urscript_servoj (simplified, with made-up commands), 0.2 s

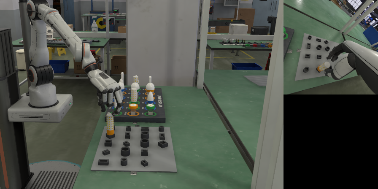R joints 43 1 119 11 29 -36, 492 -331 142, -1 0 -100, 87 -49 0, 47, tips 21 33 177, 34 101 178, 9 101 178, -14 57 94, -31 56 84. Torso joints 418. Base. Camera 678 -1632 662, -3 95 -32, 100 3 1
servoj([0.7464, 0.0092, 2.0850, 0.1998, 0.5082, -0.6224])
rq_move(168)
set_thumb([0.021, 0.033, 0.177])
set_index([0.034, 0.101, 0.178])
set_middle([0.009, 0.101, 0.178])
set_ring([-0.014, 0.057, 0.094])
set_little([-0.031, 0.056, 0.084])
set_torso([0.418])
set_base([0.000, 0.000, 0.0000])

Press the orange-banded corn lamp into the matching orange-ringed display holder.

servoj([0.7437, 0.0097, 2.0861, 0.1971, 0.5052, -0.6172])
set_ring([-0.014, 0.057, 0.093])
set_little([-0.030, 0.056, 0.084])
set_base([0.000, 0.000, 0.0003])
